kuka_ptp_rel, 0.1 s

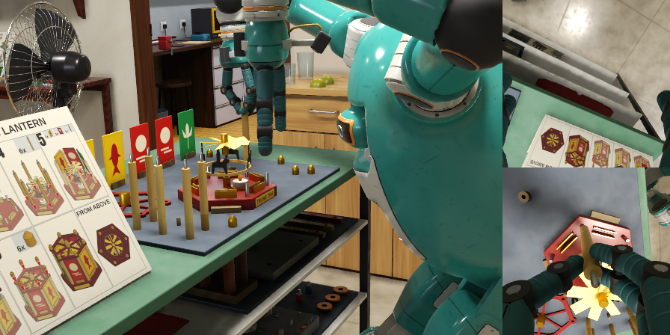R joints 122 89 -74 130 117 -90 -69, 365 -219 189, -7 5 -100, -74 66 8, 3, tips 0 -10 145, 12 11 146, -12 10 146. L joints 141 115 -84 129 -61 105 131, 327 354 254, 0 1 -100, 11 99 1, 126, tips 0 75 145, 12 -74 147, -12 -74 147. Torso joints 384. Base. Camera 355 1257 445, 0 -97 -26, -100 1 -4

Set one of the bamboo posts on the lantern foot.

R: PTP_REL {A1 -0.23, A2 -0.12, A3 -0.09, A4 -0.09, A5 -0.28, A6 0.16, A7 -0.07}
R: GRIP(0.0)
